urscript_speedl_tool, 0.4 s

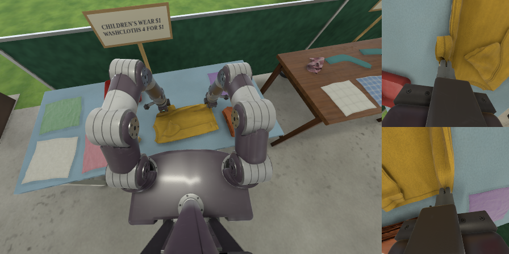R 128 786 534, -3 98 22, -22 -22 95, 3. L -169 747 477, 1 98 21, 22 20 -95, 2. Base. Camera 841, 0 91 42, 100 0 0

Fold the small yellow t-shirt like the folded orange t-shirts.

speedl(in_tool([0.002, -0.040, -0.016, -0.23, -0.03, 0.00]), a=5) # right
rq_move(255) # right
speedl(in_tool([0.000, 0.100, -0.030, 0.22, 0.08, 0.01]), a=5) # left
rq_move(255) # left
set_base([0.000, 0.000, 0.000])
